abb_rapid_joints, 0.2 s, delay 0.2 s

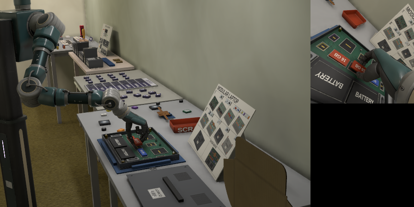R joints -46 16 62 98 63 -52 -28, 103 -587 49, 0 0 -100, 84 -54 0, 25, tips 15 25 125, 23 66 125, 7 65 126, -10 42 57, -22 41 53. Torso joints 813. Base. Camera -1224 -1693 704, 77 58 -28, 59 -80 -4
MoveAbsJ [-46.1,15.7,62.4,98.0,62.6,-51.9,-27.5], vmax, fine, tool0;
g_MoveTo 25.3;
Set_thumb [15.2,25.3,125.0];
Set_index [23.3,65.9,125.2];
Set_middle [7.0,65.2,125.5];
Set_ring [-10.4,42.2,57.3];
Set_little [-21.6,40.7,52.5];
Set_torso [813.0];
Set_base [0.0,0.0,0.0];

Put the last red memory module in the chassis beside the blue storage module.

MoveAbsJ [-44.8,15.1,61.3,96.0,61.9,-50.3,-28.3], vmax, fine, tool0;
g_MoveTo 10.6;
Set_thumb [15.3,34.1,123.5];
Set_index [22.8,62.1,124.3];
Set_middle [6.4,60.7,124.1];
Set_ring [-10.6,42.4,56.8];
Set_little [-21.3,40.6,52.6];
Set_base [-0.1,-0.2,0.0];
